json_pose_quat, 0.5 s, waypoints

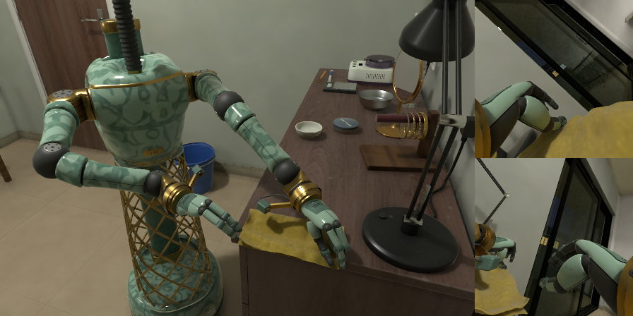R 557 65 859, 60 58 -56, 74 -12 66, 30, tips 12 18 105, 18 61 106, 3 60 106. L 670 215 815, 61 1 -79, -79 -1 -61, 9, tips 13 -25 104, 13 -56 105, 5 -37 63. Camera 981 -95 1277, -80 33 -51, 41 91 -4
{"right": {"position": [0.557, 0.065, 0.859], "rotation": [0.037, 0.584, 0.661, 0.469], "gripper": 0.030, "thumb": [0.012, 0.018, 0.105], "index": [0.018, 0.061, 0.106], "middle": [0.003, 0.060, 0.106]}, "left": {"position": [0.670, 0.215, 0.815], "rotation": [0.230, -0.673, 0.664, -0.229], "gripper": 0.009, "thumb": [0.013, -0.025, 0.104], "index": [0.013, -0.056, 0.105], "middle": [0.005, -0.037, 0.063]}}

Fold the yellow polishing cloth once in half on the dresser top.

{"right": {"position": [0.557, 0.066, 0.859], "index": [0.018, 0.061, 0.105], "middle": [0.003, 0.060, 0.105]}, "left": {"position": [0.656, 0.214, 0.848], "rotation": [0.230, -0.673, 0.664, -0.230], "gripper": 0.011, "thumb": [0.013, -0.023, 0.104], "index": [0.013, -0.056, 0.106]}}
